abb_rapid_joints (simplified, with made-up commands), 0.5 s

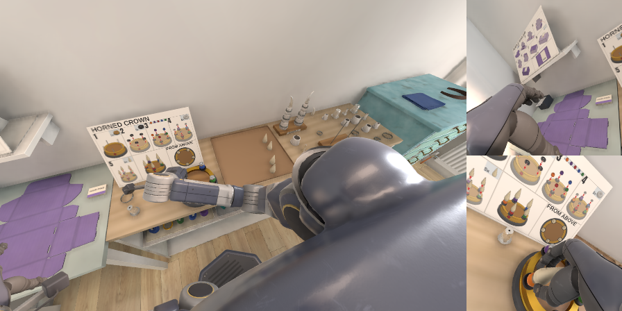R joints 2 29 -52 94 -14 -102 73, 475 -39 112, 1 1 -100, 88 -47 0, 21, tips 14 27 124, 24 63 126, 6 63 126, -10 43 56, -22 42 51. L joints -81 29 126 141 22 -66 -44, 401 330 263, 54 17 -83, -79 -24 -56, 96, tips 15 12 123, 21 -106 124, 4 -106 125, -13 -107 122, -28 -104 102. Torso joints 621. Base. Head -37 52. Camera 94 -45 696, 50 -37 -78, -60 -80 0
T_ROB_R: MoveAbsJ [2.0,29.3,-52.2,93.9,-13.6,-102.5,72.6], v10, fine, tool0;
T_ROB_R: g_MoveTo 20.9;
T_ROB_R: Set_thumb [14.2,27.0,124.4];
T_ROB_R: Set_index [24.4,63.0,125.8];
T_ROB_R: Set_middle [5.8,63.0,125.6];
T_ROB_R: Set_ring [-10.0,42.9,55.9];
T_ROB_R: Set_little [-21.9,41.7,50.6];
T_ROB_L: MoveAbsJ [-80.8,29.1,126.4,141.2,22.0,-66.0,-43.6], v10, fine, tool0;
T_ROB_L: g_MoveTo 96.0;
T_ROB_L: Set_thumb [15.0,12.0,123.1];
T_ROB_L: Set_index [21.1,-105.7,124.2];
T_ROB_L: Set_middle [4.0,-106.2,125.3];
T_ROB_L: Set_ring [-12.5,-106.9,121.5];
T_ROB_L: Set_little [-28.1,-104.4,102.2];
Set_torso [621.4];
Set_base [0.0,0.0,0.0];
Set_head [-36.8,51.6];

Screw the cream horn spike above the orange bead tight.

T_ROB_R: MoveAbsJ [1.6,29.8,-52.1,93.4,-13.3,-102.8,72.5], v10, fine, tool0;
T_ROB_R: g_MoveTo 31.8;
T_ROB_R: Set_thumb [15.1,24.1,124.4];
T_ROB_R: Set_index [24.5,70.0,125.8];
T_ROB_R: Set_middle [5.8,70.7,125.7];
T_ROB_R: Set_ring [-10.0,39.9,58.9];
T_ROB_R: Set_little [-20.9,39.7,55.6];
Set_base [0.1,0.1,0.0];
